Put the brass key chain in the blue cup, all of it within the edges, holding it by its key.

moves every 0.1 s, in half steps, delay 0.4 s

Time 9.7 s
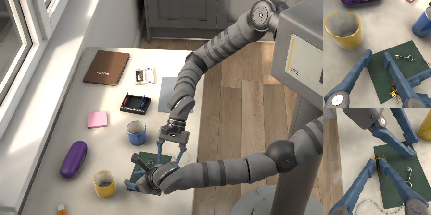C545 R489818481474568431405493529011e524796604 L462818480449570549569500572030e578765459

R477506507
hold
R486508504502500500500
hold
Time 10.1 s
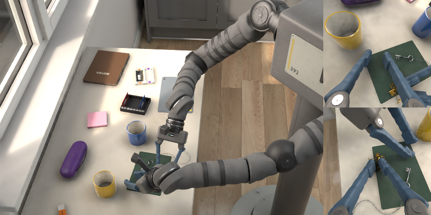C545 R488818481474568431405493529010e524795604 L462818480449570549569500572030e578765459

hold
hold
hold
hold
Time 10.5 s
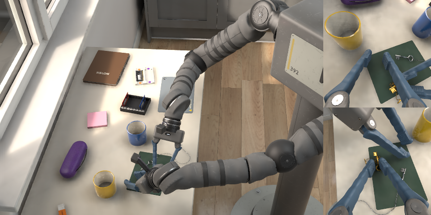C545 R485818482474568431405493529011e523795605 L462818480449570549569500572030e578765459

hold
hold
hold
hold
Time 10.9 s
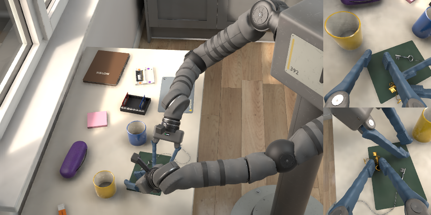C545 R485818482474568431404493529011e523794605 L462818480449570549569500572030e578765459

hold
hold
hold
hold
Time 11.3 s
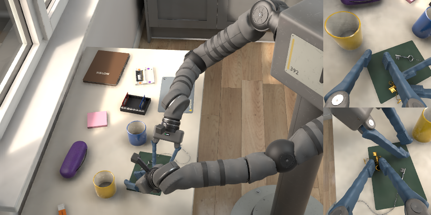C545 R485818482474568431404493529011e523794605 L462818480449570549569500572030e578765459

hold
hold
hold
hold
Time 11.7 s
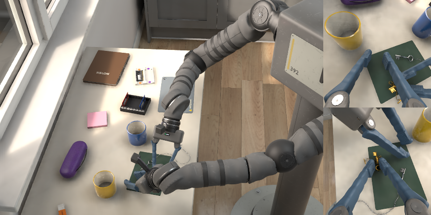C545 R485818482474568431404493529011e523794605 L462818480449570549569500572030e578765459

R498510500 L502524500498500498500
R494514501 L502530500
R490514501 L502532500
R486514504
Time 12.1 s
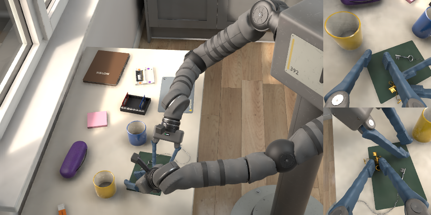C545 R484818482474568431405493529011e523794605 L462818480449570549569500572030e578765459

R486514504
hold
hold
hold
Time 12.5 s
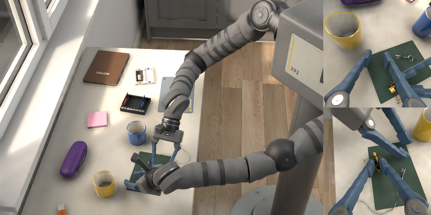C545 R484818482475568431404493529012e523794605 L462818480449570549569500572030e577765460

hold
hold
hold
hold
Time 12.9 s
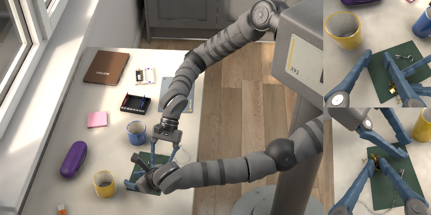C545 R483818482475568431404494528012e523794605 L462818480449570549569500572030e577764460

hold
R494510503502500502495 L504524499
R492508503 L504520499
R492506503 L504518499
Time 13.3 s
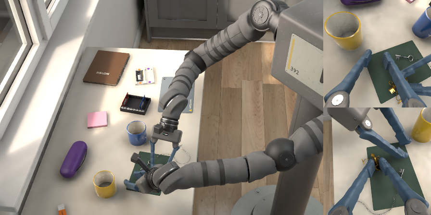C545 R483818482475568431404494529012e523794605 L462818480449570549569500572030e577764460

R493506505e504504499
R495506505502500500490
hold
hold
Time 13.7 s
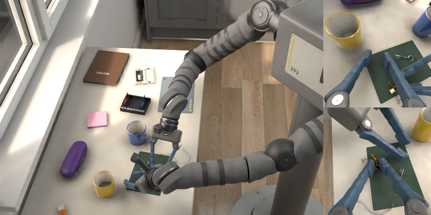C545 R483818482475568431404493528012e523794605 L462818480449570549569500572030e577765460

R500504500500500500500
hold
hold
hold
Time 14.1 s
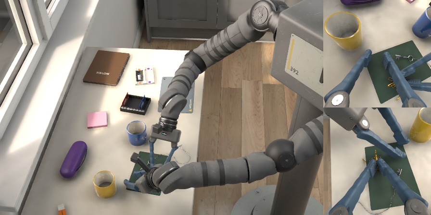C545 R482818483474568431404493528001e523794605 L462818481449570549569500572030e577765459

hold
hold
hold
hold
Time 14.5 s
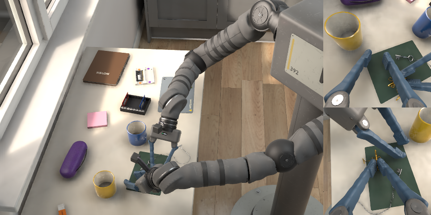C545 R482818483474568431404493529001e523795605 L462818481449570549569500572030e578765459

hold
hold
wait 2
R500496500 L502506500
R500486500 L504492497
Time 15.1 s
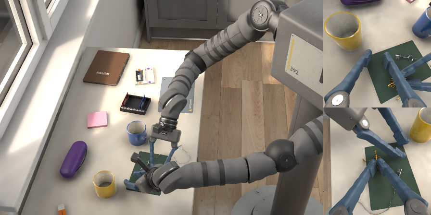C545 R482818483474568431404493529001e523795605 L462818481449570549569500572030e578765459

R500462500 L504468485
R500436500 L504442471
R500412500 L503418449
R500396500 L504412433e500460462
R500390500 L507414424
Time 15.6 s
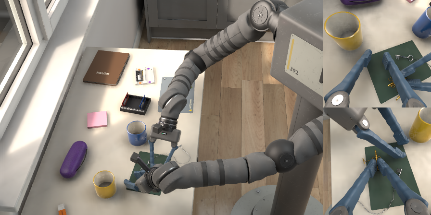C545 R482818483474568431404493529001e523794605 L462818480449571549569500572030e578765459

R500394500 L507424426
R500414498 L506442441
R500436498 L504460457
R500464500 L503480477
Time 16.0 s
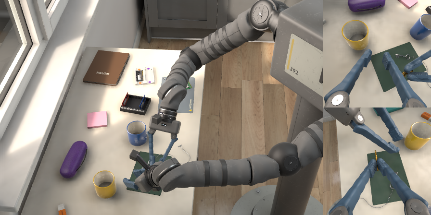C545 R482805483474568431404493529001e517789604 L463807473449571548569500572030e579761453

L501492490
hold
hold
hold
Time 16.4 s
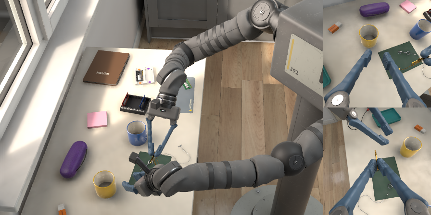C545 R482789483474568431404493529001e511781602 L464796462449571549569500572030e579754448

hold
hold
hold
hold
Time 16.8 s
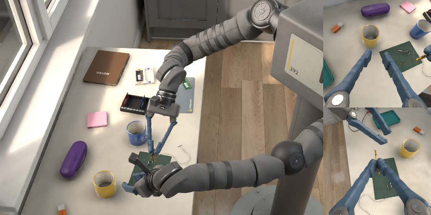C545 R482787483474568431404493528001e510780602 L464795461449571549569500572030e578753448

hold
hold
hold
hold
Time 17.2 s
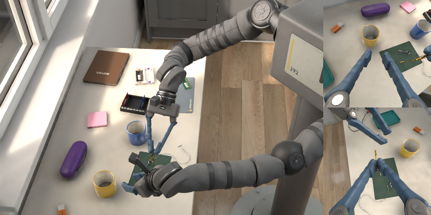C545 R482787483474568431404493528001e510780602 L464794461449571549569500572030e578753448

hold
hold
hold
hold
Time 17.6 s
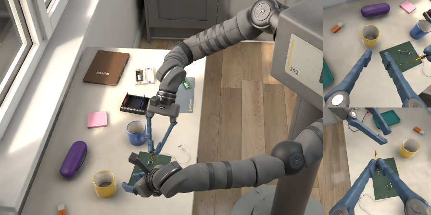C545 R482787483474568431404493528001e510780602 L464795461449571549569500572030e578753448

hold
hold
hold
hold
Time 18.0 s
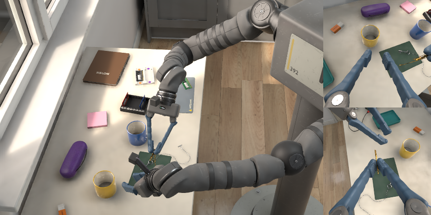C545 R482787483474568431404493528001e510780602 L464795461449571549569500572030e578753448

hold
hold
hold
hold
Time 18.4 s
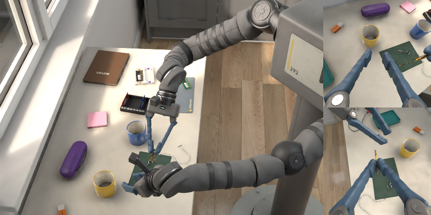C545 R482787483474568431404493528001e510780602 L464795461449571549569500572030e578753448

hold
hold
hold
hold
